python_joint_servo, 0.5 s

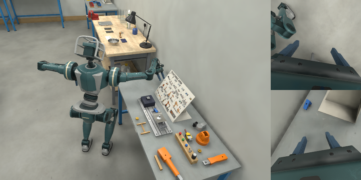R joints 84 71 -85 69 54 -113 -72, 381 -650 819, -42 -50 -76, -85 50 15, 65. L joints 66 85 -92 129 71 -71 1, 300 344 662, 0 0 -100, 71 70 0, 110. Torso joints 216. Base. Camera -1306 -589 1956, 78 10 -62, 17 -98 5
right.servo_j([1.474, 1.238, -1.481, 1.200, 0.950, -1.975, -1.256])
right.gripper.move(0.065)
left.servo_j([1.157, 1.487, -1.611, 2.247, 1.248, -1.240, 0.025])
left.gripper.move(0.110)
torso.move(0.216)
base.move(0.000, 0.000, 0.000)

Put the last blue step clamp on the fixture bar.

right.servo_j([1.365, 1.217, -1.567, 0.858, 0.668, -1.753, -1.234])
